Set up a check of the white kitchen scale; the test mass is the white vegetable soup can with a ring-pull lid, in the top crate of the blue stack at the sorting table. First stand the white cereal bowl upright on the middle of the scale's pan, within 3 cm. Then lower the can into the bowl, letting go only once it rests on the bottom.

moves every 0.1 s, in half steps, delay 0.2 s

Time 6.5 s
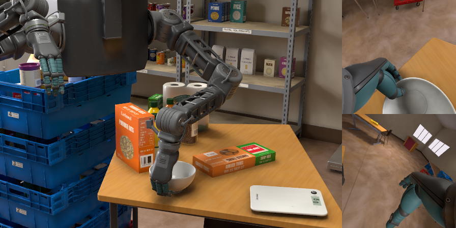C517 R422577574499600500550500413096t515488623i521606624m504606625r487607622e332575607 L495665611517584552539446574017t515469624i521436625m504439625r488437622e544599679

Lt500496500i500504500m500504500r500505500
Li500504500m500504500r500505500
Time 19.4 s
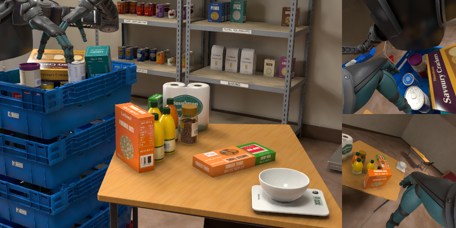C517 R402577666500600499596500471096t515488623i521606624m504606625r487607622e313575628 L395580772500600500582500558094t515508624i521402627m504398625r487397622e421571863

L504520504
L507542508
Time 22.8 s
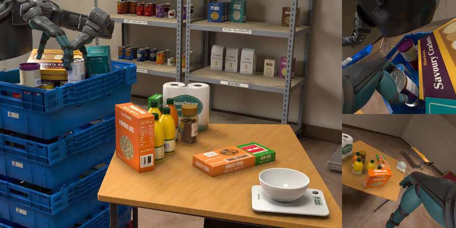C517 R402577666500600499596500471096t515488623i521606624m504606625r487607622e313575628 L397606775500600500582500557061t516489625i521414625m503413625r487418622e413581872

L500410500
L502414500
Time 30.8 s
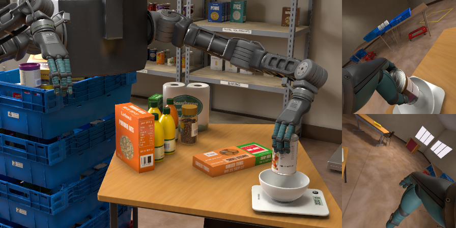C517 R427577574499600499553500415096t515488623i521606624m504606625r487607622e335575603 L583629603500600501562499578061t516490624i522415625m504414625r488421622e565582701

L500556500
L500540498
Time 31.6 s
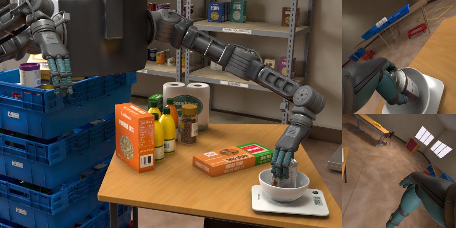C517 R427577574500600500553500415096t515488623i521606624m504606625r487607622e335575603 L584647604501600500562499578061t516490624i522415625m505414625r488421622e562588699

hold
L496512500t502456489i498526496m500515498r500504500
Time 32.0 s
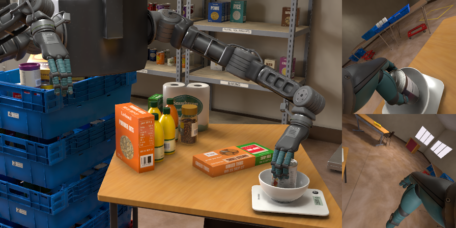C517 R427577574500600500553500415096t515488623i521606624m504606625r487607622e335575603 L584647604501600500562500578061t516491624i522415625m505414625r488421621e562588699

Lt500502499i500497500m500497500r500496500
Lt500503499i500494500m500494500r500494500
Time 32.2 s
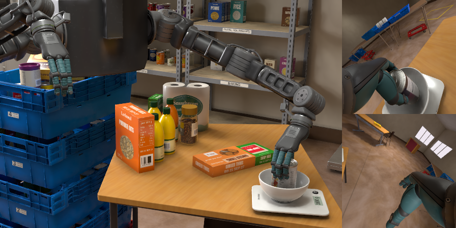C517 R427577574500600500553500415096t515488623i521606624m504606625r487607622e335575603 L584647604501600500562500578062t516492625i522415625m504414625r488421622e562589699

Lt500516498i500484500m500483500r500484500
Lt500516499i499487500m500487500r500484500
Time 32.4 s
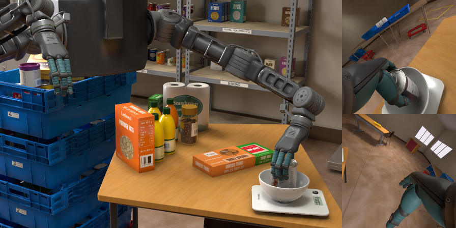C517 R427577574500600499553500415096t515488623i521606624m504606625r487607622e335575603 L584648604501600500562499578066t516495624i522414625m504413625r488420622e562589699

Lt499510500i499495500m500495500
L502498500t499503501i499498500m500498500r500491500
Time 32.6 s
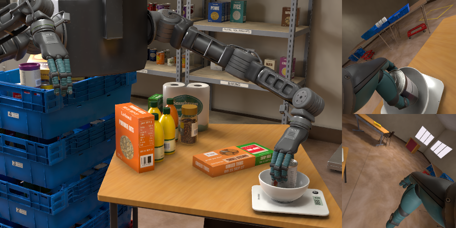C517 R427577574499600499553500415096t515488623i521606624m504606625r487607622e335575603 L584649603501600500562499578077t516499624i522407626m504407625r488414622e561589699

L502480500i500498500
L500456500t500499501
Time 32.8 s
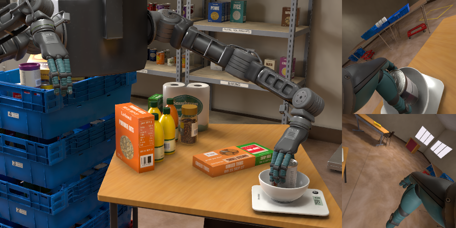C517 R427577573500600499553500415096t515488623i521606624m504606625r487607622e335575603 L584649603501600500562499578096t515510623i521400626m504399625r488403622e561589699

L502436500
L500426500
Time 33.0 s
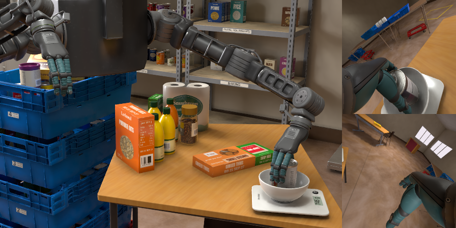C517 R427577573499600499553500415096t515488623i521606624m504606625r487607622e335575603 L584647603501600501563499578096t515510624i521398626m504399625r488399622e562588699

L492424505e518470521
L481424512e520470531
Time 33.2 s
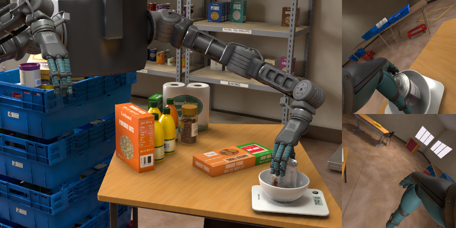C517 R427577574500600500553500415096t515488623i521606624m504606625r487607622e335575603 L584641603501600500563499578096t515510624i521398625m504398625r488398622e563586700

L466426525
L454428532
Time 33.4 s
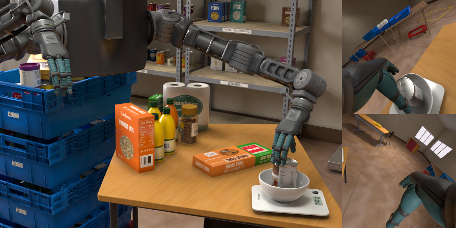C517 R427577573500600499553500415096t515488623i521606624m504606625r487607622e335575603 L583632604501600500563499578096t515509624i521398626m504398625r488398622e565583702

L452438532
L458448527
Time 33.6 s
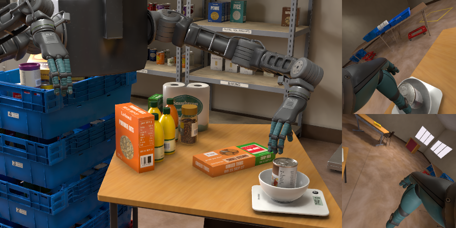C517 R427577573500600500553500415096t515488623i521606624m504606625r487607622e335575603 L580624606501600500563499578096t515509624i521398626m504398625r488398622e567581707

L467462521
L477474514
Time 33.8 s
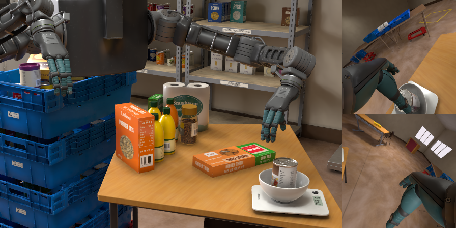C517 R427577574500600500553500415096t515488623i521606624m504606625r487607622e335575603 L574618610501600500563499578096t515509624i521398626m504398625r488398622e569579712

L489486507
hold
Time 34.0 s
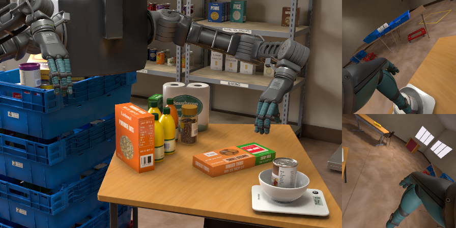C517 R427577574500600500553500415096t515488623i521606624m504606625r487607622e335575603 L571613612501600501563499578096t515509624i521398626m504398625r488398622e570578715

hold
hold
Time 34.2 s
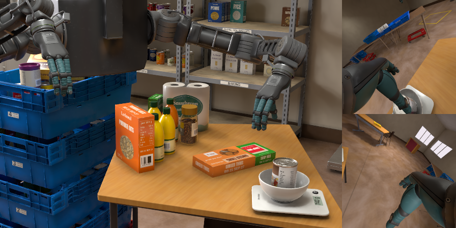C517 R427577574500600500553500415096t515488623i521606624m504606625r487607622e335575603 L569611613501600501563499578096t515509624i521398626m504398625r488398622e571578716

hold
hold
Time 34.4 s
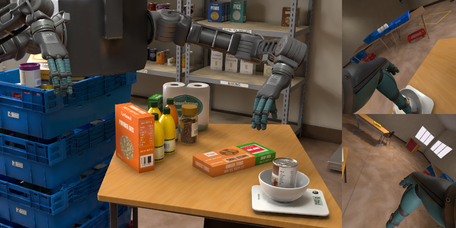C517 R427577573500600499553500415096t515488623i521606624m504606625r487607622e335575603 L569611613501600501563499578096t515509624i521398626m504398625r488398622e571578716

hold
hold
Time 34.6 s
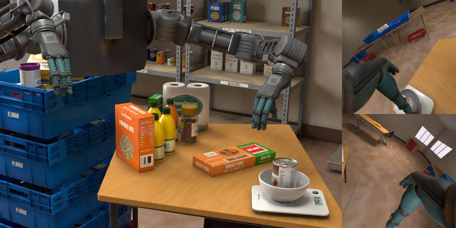C517 R427577574499600499553500415096t515488623i521606624m504606625r487607622e335575603 L569611613501600501563499578096t515509624i521398626m504398625r488398622e570578716

hold
hold
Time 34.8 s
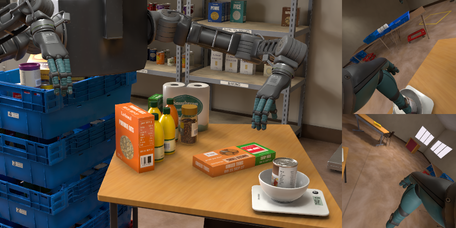C517 R427577573500600499553500415096t515488623i521606624m504606625r487607622e335575603 L569611613501600501563499578096t515509624i521398626m504398625r488398622e570578716

hold
hold
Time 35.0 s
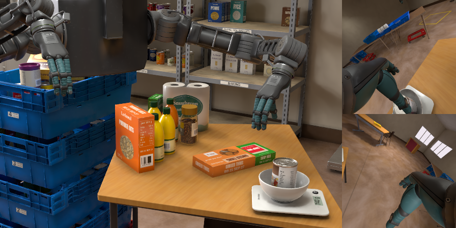C517 R427577573500600499553500415096t515488623i521606624m504606625r487607622e335575603 L569611613501600501563499578096t515509624i521398626m504398625r488398622e570578716

done
